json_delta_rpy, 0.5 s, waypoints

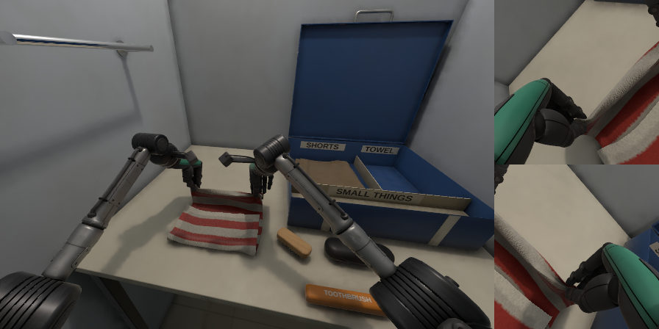R 676 -28 76, 1 1 -100, 100 10 1, 0, tips 16 36 125, 22 52 126, 2 50 125, -13 47 122, -28 49 109. L 707 174 73, 0 0 -100, -91 40 0, 0, tips 15 -38 125, 21 -53 126, 2 -50 125, -12 -47 121, -28 -49 109. Base. Head 0 15. Camera 213 0 444, 86 0 -50, 0 -100 0

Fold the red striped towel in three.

{"right": {"position": {"x": -30.5, "y": 4.9, "z": 8.0}, "rotation": {"roll": 0.0, "pitch": 0.2, "yaw": 0.1}, "thumb": {"thumb_x": 4.3, "thumb_y": 37.6, "thumb_z": -19.3}, "index": {"index_x": -3.4, "index_y": -23.4, "index_z": -11.9}, "middle": {"middle_x": 3.1, "middle_y": -10.3, "middle_z": -5.7}, "ring": {"ring_x": 0.0, "ring_y": 0.5, "ring_z": -0.1}, "little": {"little_x": 0.1, "little_y": 0.0, "little_z": 0.0}}, "left": {"position": {"x": -31.2, "y": 5.8, "z": 9.0}, "rotation": {"roll": 0.1, "pitch": 0.2, "yaw": 0.0}, "thumb": {"thumb_x": 4.0, "thumb_y": -36.4, "thumb_z": -19.3}, "index": {"index_x": -2.4, "index_y": 24.1, "index_z": -11.6}, "middle": {"middle_x": 2.3, "middle_y": 8.4, "middle_z": -4.4}, "little": {"little_x": -0.3, "little_y": 0.4, "little_z": 0.0}}, "base": {"forward": -0.2, "left": 0.0, "turn_left": 0.0}}
